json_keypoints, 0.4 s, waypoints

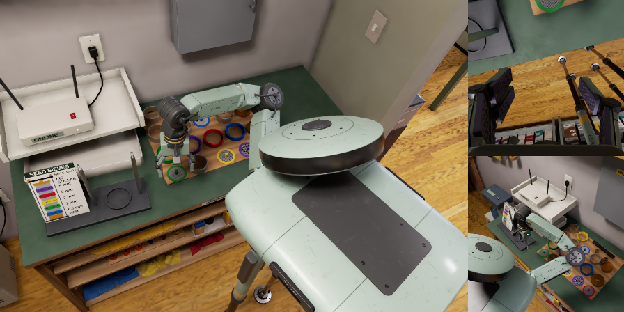R 496 124 1024, -7 5 -100, -49 -87 -1, 86. Base. Camera -50 462 1975, 40 -44 -80, -64 -76 11
{"arm": {"points": [504.2, 118.4, 1143.5, 522.4, 170.3, 1024.4, 470.0, 78.2, 1023.4]}, "base": [0.0, 0.0, 0.000]}

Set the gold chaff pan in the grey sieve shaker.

{"arm": {"points": [546.6, 21.2, 1120.1, 570.6, 70.0, 1000.7, 503.0, -11.6, 1000.7]}, "base": [-0.2, 0.1, 0.000]}
